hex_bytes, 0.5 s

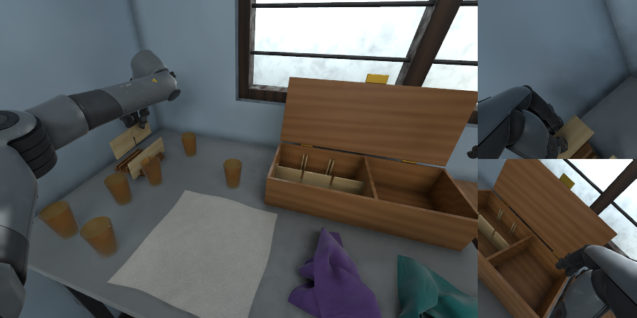R 447 212 274, 0 100 -1, 13 1 99, 96, tips 17 -13 122, 29 106 123, 6 107 125, -18 107 121. L -336 306 658, -4 100 1, 92 4 -39, 0, tips 17 -38 123, 24 -55 125, 6 -53 125, -13 -50 121. Base. Head 17 34. Camera 439, 0 56 83, 100 0 0

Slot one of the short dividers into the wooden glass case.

8008008008008008000008008008008008008008008008008008008007FF7F06B9800800800FFF800800800800800800800800800800800800800800800800800
